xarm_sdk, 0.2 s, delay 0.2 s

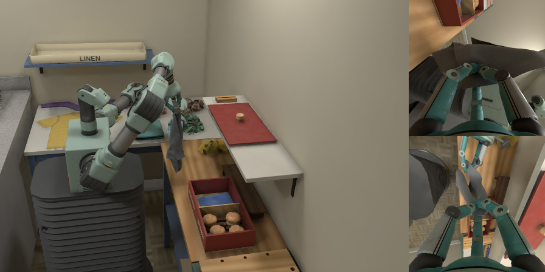R 395 42 392, 25 13 -96, 89 -43 17, 0, tips 0 -4 147, 8 2 148, -6 6 148. L 411 110 204, -22 -93 -31, 41 -37 83, 0, tips 0 7 148, 6 -1 148, -8 -6 149. Base. Camera 127 -1540 1156, 22 85 -49, 97 -22 4
right.set_servo_cartesian([394.6, 41.6, 392.4, 169.8, -13.1, 66.5])
right.set_gripper_position(0)
right.move_thumb(0.0, -4.0, 147.2)
right.move_index(8.1, 1.8, 148.4)
right.move_middle(-5.8, 6.1, 147.9)
left.set_servo_cartesian([410.7, 110.5, 203.5, 110.1, 27.6, -3.9])
left.set_gripper_position(0)
left.move_thumb(0.0, 6.7, 148.1)
left.move_index(6.2, -1.3, 147.6)
left.move_middle(-8.4, -5.5, 148.9)
base.move(0.0, 0.0, 0.0)

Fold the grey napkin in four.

right.set_servo_cartesian([394.3, 37.9, 370.1, 170.2, -17.2, 82.2])
right.set_gripper_position(193)
right.move_thumb(0.0, 19.5, 131.7)
right.move_index(-22.9, -13.5, 123.5)
right.move_middle(23.3, -13.0, 123.6)
left.set_servo_cartesian([403.9, 161.8, 220.3, 124.7, 23.1, 8.4])
left.set_gripper_position(196)
left.move_thumb(0.0, -18.9, 132.0)
left.move_index(-22.7, 13.6, 123.3)
left.move_middle(24.2, 13.7, 122.9)
base.move(0.0, -0.1, 0.0)
